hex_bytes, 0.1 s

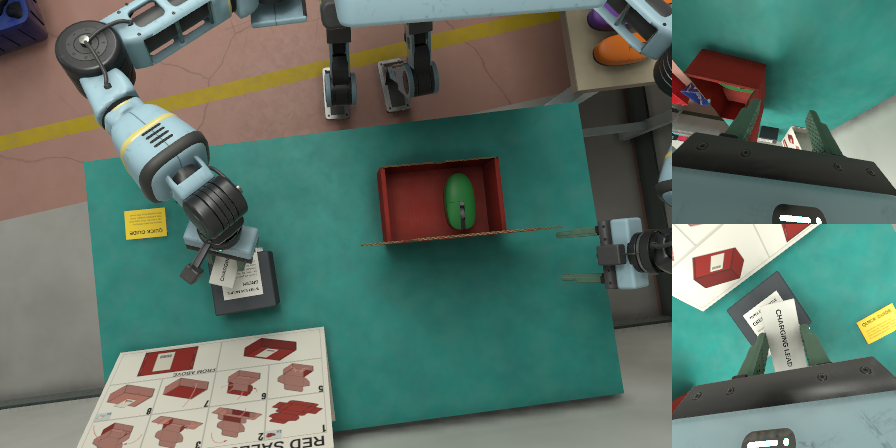R -188 930 -6, -10 92 -38, -97 -1 23, 44. L 423 905 2, -55 83 -4, 9 1 -100, 64. Base. Camera 1869, 1 100 7, 100 -1 0

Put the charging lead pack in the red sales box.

75370D7A881C80D7C59F68008008008008008006A5800800800
